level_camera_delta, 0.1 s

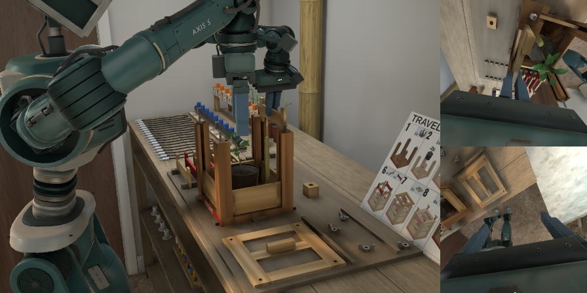R 25 242 833, 0 100 0, 3 0 -100, 110. L 126 362 1309, -9 97 24, -94 0 -33, 7. Base. Camera 638, -1 33 94, 100 4 0

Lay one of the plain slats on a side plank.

R500501500 L500529500498500506516 B500500500
